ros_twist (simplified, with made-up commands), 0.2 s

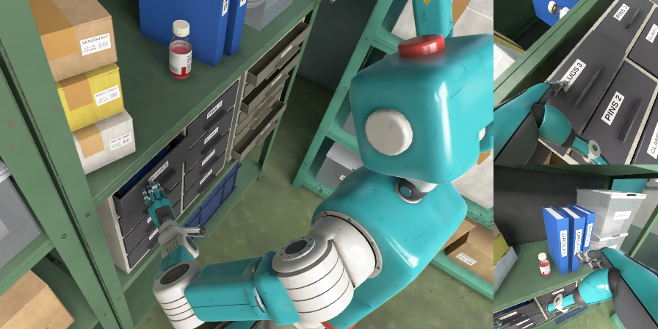R 350 -200 1456, 39 63 -67, 85 -52 0, 63, tips 10 -8 81, 14 69 82, 3 70 83, -8 70 80, -19 69 68. L 397 124 967, 63 -16 -76, -73 20 -65, 63, tips 10 25 70, 14 -87 72, 2 -89 71, -5 -84 71, -21 -83 54. Camera 2 373 1782, 35 -49 -80, -66 -73 16

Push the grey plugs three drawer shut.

right_twist: {linear: {x: 0.000, y: 0.000, z: 0.000}, angular: {x: 0.00, y: 0.00, z: 0.00}}
right_gripper: {position: 0.063}
right_thumb: {thumb_x: 0.000, thumb_y: 0.000, thumb_z: 0.000}
right_index: {index_x: 0.000, index_y: 0.000, index_z: 0.000}
right_middle: {middle_x: 0.000, middle_y: 0.000, middle_z: 0.000}
right_ring: {ring_x: 0.000, ring_y: 0.000, ring_z: 0.000}
right_little: {little_x: 0.000, little_y: 0.000, little_z: 0.000}
left_twist: {linear: {x: 0.053, y: 0.014, z: -0.001}, angular: {x: 0.00, y: 0.00, z: 0.00}}
left_gripper: {position: 0.063}
left_thumb: {thumb_x: 0.000, thumb_y: 0.000, thumb_z: 0.000}
left_index: {index_x: 0.000, index_y: 0.000, index_z: 0.000}
left_middle: {middle_x: 0.000, middle_y: 0.000, middle_z: 0.000}
left_ring: {ring_x: -0.001, ring_y: -0.007, ring_z: -0.010}
left_little: {little_x: 0.000, little_y: 0.000, little_z: 0.000}
